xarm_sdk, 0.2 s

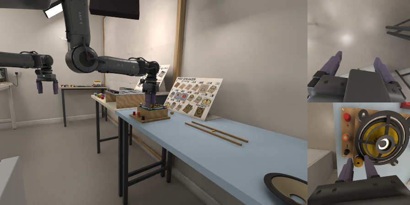R 292 -522 898, 0 0 -100, 78 -63 0, 33. L 428 179 926, 0 0 -100, 0 -100 0, 94. Camera -510 -545 1055, 98 0 -18, 1 -100 4
right.set_servo_cartesian([291.8, -521.7, 897.8, -179.8, 0.0, 51.2])
right.set_gripper_position(296)
left.set_servo_cartesian([428.0, 179.2, 925.5, 180.0, 0.0, 0.0])
left.set_gripper_position(850)

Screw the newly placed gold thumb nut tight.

right.set_servo_cartesian([291.7, -521.5, 898.0, -180.1, -0.1, 77.7])
left.set_servo_cartesian([428.0, 179.5, 925.6, 180.0, 0.0, 0.0])
